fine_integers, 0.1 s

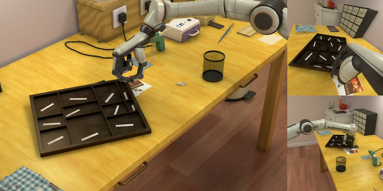R 846 -82 73, -13 37 -92, 93 37 2, 0, tips 24 57 155, 26 75 157, 10 65 89, -14 61 79, -31 59 72. Camera 444 1224 952, 21 -80 -57, -97 -25 -1
84581,-8158,7345,-15630,-23196,-3381,0,2406,5673,15499,2635,7520,15690,955,6450,8877,-1428,6100,7923,-3122,5927,7189

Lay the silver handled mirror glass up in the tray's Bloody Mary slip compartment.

85291,-6371,6543,-15130,-23384,-3548,0,2530,6430,15144,2736,6739,15273,955,6453,8869,-1450,6142,7890,-3059,5924,7190
